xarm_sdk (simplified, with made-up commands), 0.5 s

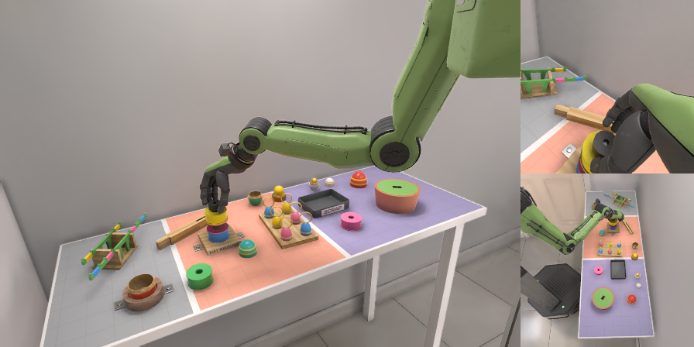R 576 -230 111, 16 25 -96, 83 -56 0, 47, tips 15 16 124, 21 78 125, 4 78 125, -12 79 122. Base. Camera 237 452 498, 27 -88 -38, -96 -27 -6
arm.set_servo_cartesian([575.8, -229.5, 111.3, -179.8, -17.1, 56.1])
arm.set_gripper_position(419)
arm.move_thumb(15.2, 15.7, 124.2)
arm.move_index(21.0, 77.7, 125.4)
arm.move_middle(4.1, 78.2, 125.1)
arm.move_ring(-12.4, 78.6, 121.7)
base.move(0.0, 0.0, 0.0)

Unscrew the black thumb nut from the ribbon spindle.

arm.set_servo_cartesian([571.3, -227.5, 113.5, -179.9, -17.0, 56.0])
arm.set_gripper_position(415)
arm.move_thumb(15.3, 15.7, 124.2)
arm.move_index(21.0, 77.9, 125.5)
arm.move_middle(4.1, 77.5, 125.1)
arm.move_ring(-12.4, 78.4, 121.7)
